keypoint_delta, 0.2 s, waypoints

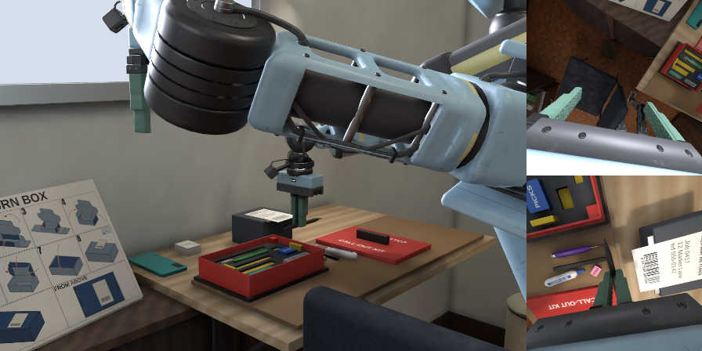R 87 362 1304, 0 100 0, -72 0 70, 8. L -122 62 741, -1 100 0, 51 0 86, 110. Base. Camera 438, 0 19 98, 100 1 0

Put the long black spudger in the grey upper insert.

R470482464497501504504501498 L500500500 B500500500
